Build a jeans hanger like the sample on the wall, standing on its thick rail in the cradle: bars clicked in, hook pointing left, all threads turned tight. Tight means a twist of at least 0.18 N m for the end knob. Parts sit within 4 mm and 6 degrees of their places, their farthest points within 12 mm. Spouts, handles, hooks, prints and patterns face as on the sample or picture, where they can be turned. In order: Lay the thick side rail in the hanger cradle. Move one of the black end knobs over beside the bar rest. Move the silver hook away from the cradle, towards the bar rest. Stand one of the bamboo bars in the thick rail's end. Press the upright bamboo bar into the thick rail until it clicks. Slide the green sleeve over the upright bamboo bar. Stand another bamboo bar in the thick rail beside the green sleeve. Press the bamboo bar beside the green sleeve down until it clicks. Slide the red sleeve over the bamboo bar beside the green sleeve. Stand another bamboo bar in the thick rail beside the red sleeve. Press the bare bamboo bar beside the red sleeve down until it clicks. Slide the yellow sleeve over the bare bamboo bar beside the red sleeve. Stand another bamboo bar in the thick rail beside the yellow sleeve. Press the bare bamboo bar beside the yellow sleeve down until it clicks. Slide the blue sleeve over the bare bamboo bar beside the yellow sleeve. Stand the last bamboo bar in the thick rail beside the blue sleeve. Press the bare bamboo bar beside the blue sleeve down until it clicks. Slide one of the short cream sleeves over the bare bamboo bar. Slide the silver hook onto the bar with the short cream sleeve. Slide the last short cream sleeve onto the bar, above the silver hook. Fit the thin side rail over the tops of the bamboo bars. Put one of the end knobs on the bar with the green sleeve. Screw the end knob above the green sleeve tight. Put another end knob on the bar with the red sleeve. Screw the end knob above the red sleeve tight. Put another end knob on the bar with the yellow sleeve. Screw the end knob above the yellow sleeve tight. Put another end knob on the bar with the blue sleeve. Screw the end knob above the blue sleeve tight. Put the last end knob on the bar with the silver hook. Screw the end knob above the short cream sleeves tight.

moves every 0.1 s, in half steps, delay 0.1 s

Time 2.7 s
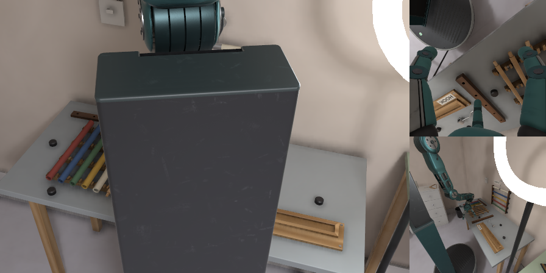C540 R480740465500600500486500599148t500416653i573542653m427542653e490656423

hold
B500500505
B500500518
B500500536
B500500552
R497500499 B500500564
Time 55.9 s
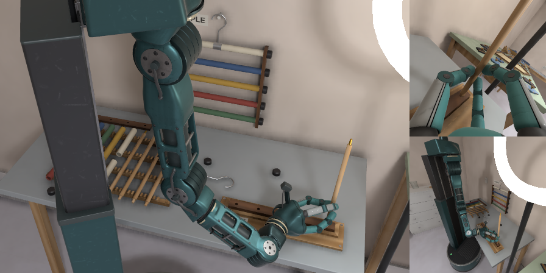C540 R591735458595500532532501405016t500486655i515509654m485509653e494693439

R500508500t500499500i501500500m499500500
R500508500t500499499i501501499m499501499
Rt500499499i502501500m498501500
Rt500498499i503502500m497501500
R490500498t500491498i506504500m493504500
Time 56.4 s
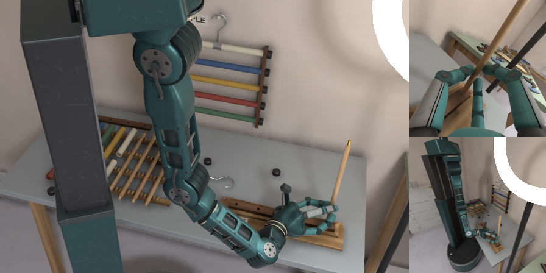C540 R591737458595500532532501405021t500482655i517510654m483510653e495693439

R479500493t500489498i509505499m490506499
R460498487t500493498i505503499m494504499
R450492480499500498500t500498499i501501499m499501499
R451464482499496498500
R462430486500494500500t500501500m502499500
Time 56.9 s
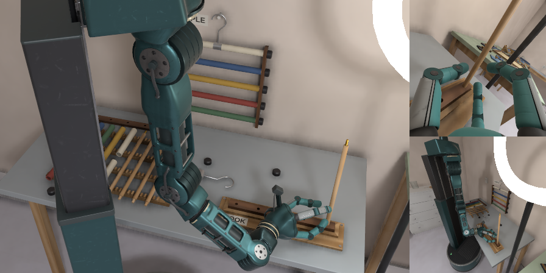C540 R582735455595500532532500405039t500473653i523514652m476514652e486693442

R476404492500492500500
R488394495502490499500
R498388496501488497500
R504388498501488497500
R508388503499490498500
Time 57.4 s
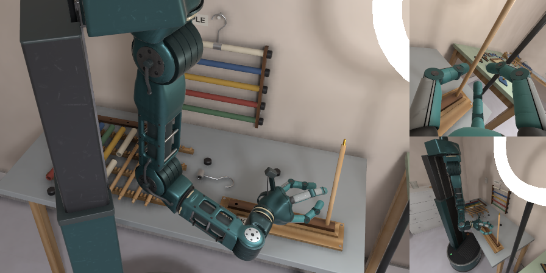C540 R578710453592500540540500408037t500474653i523513652m477513652e478693447

R511388504500490500500
R512388505502490499500
R514392506502490499500
R515404508499492498500
R513420507499494498500
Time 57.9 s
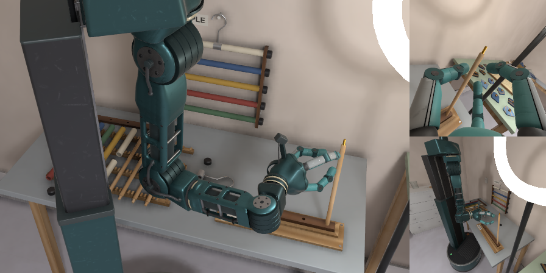C540 R581682455588500548548500412037t500474653i523513652m477513652e483693444

R509444504
R506466504502496499500
R504484503
R501494502
hold
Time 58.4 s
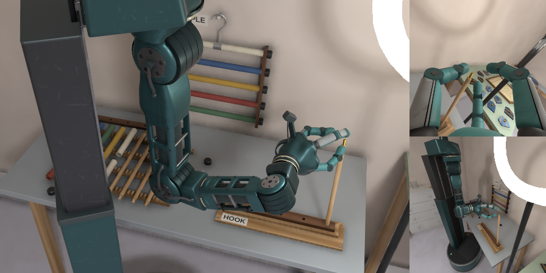C540 R582671456586500551551500414037t500474653i523513652m477513652e487693442

hold
R507500492
R520500486
R537500484
R547502487500502500500
R541508497
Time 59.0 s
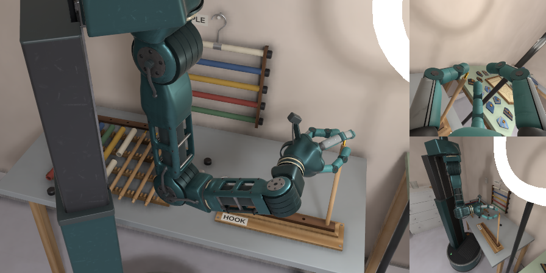C540 R587671453586500551551500414037t500474653i523513652m477513652e493693439

R528516506
R513520507
R504520504
R504514500
R510510497
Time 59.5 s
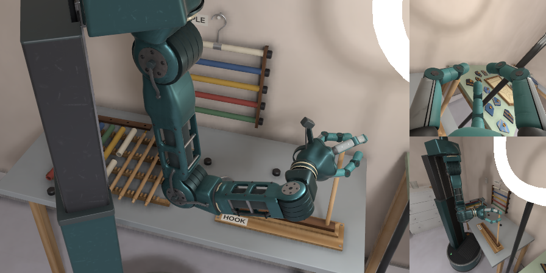C540 R593674454587499550550500413037t500474653i523513652m477513652e495693438

R518512496
R520514495
R517518498
R513524500
R510530502t500500499
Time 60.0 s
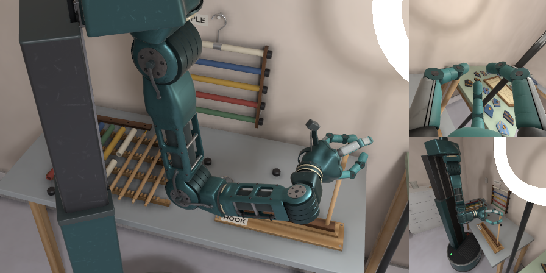C540 R596675453587498550550501413037t500473653i523513652m477513652e497693437

R505534502
hold
hold
R504524503
R501510502
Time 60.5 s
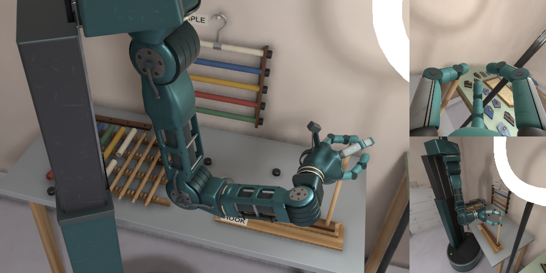C540 R597675453587496550550502413037t500474652i523513652m477513652e498692437

R500492500t500500501
R495472498
R479456499
R462456499
R458472501
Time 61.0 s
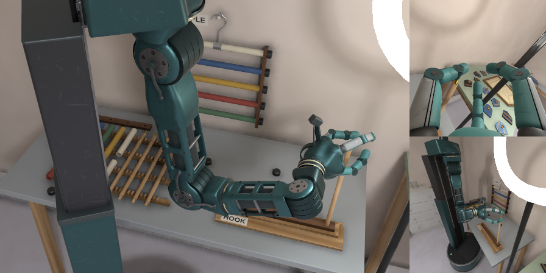C540 R595670453587500550550501413037t500474653i523513652m477513652e498693436

R468486503
R483496502
hold
hold
hold
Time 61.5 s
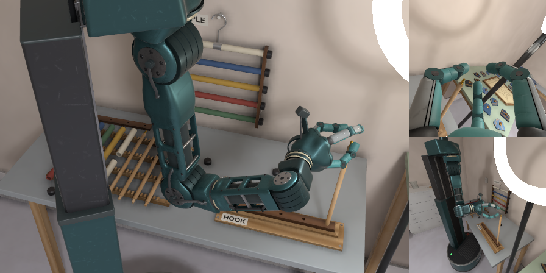C540 R588666453587500550550500413037t500474653i523513652m477513652e494693438

R490500498498500501500t500501500
R476502501496498502500
R454512512492496506500
R440522528488492513500
R429536547482488518500
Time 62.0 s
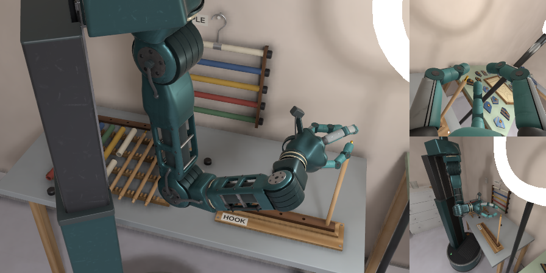C540 R584667453586503551551499414036t500474653i523513652m477513652e491693439

R429544563478484522500
R431552573477482525500
R437556576475482526500
R440556577475482526500
R442554576475480526500
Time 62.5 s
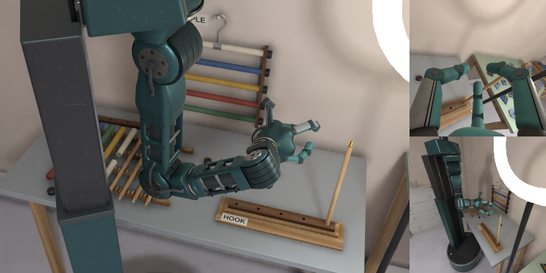C540 R564681471574532559563494423036t500475653i523513652m477513652e478693445

R442554572475480526500
R443554569475480526500
R439550566475480526500
R436548564475480526500
R429548560474480524500
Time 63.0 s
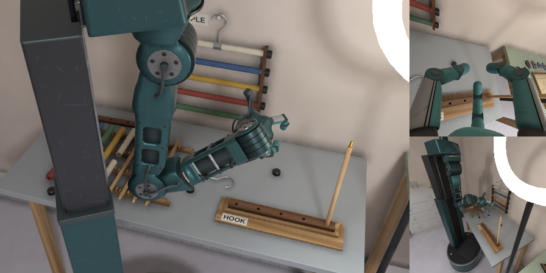C540 R550694488556557559576493435036t500475653i523513652m477513652e473692442

R424546558474480524500
R414544556476482523500
R407540551475484522500
R401538543476486519500
R397532536479486515500
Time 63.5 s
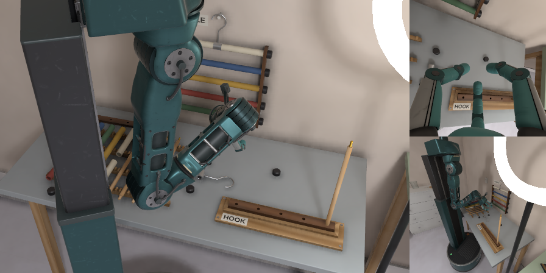C540 R529707502534580550586496448036t500475653i523513652m477513652e474692435

R393530527480488514500
R388528523482490513500
R388526518482490513500
R386524514483490511500
R386524513485490510500
